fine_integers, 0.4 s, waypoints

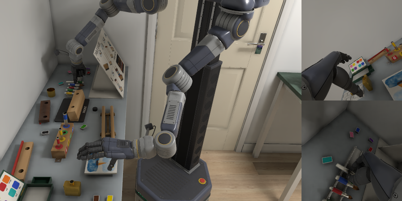R 351 -550 27, 24 18 -95, -65 -70 -29, 1, tips 15 35 124, 16 58 125, 7 44 68, -10 40 60, -21 40 55. L 691 146 151, 48 -43 -76, -57 51 -65, 96, tips 15 12 123, 21 -106 124, 4 -106 125, -13 -107 122, -28 -104 102. Base. Camera 1025 670 788, -62 -56 -54, -70 71 7
35113,-54995,2682,-26723,10546,-2275,125,1492,3487,12420,1584,5793,12514,655,4431,6810,-986,3999,6049,-2134,3984,5463,69051,14649,15112,-11045,24773,-9112,9600,1502,1200,12308,2111,-10568,12423,398,-10622,12529,-1255,-10690,12155,-2815,-10438,10221,0,0,0

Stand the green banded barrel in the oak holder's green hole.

37613,-56402,6020,-26721,10542,-2276,27,1590,4551,12112,1752,4777,12172,655,4431,6510,-986,4099,5749,-2134,4084,5263,69068,14738,15088,-11047,24774,-9115,9600,1501,1195,12309,2112,-10562,12425,398,-10616,12531,-1257,-10692,12153,-2816,-10435,10223,8,18,1
